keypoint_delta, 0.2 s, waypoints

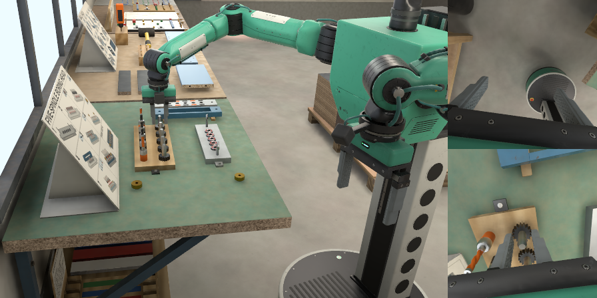R -199 623 1422, 1 100 0, 98 -1 19, 30. L 259 417 648, 0 100 0, -42 0 91, 110. Base. Camera 675, 2 46 89, 100 -4 0

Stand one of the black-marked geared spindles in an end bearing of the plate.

R500500500530500505471500494 L500500500 B500500500
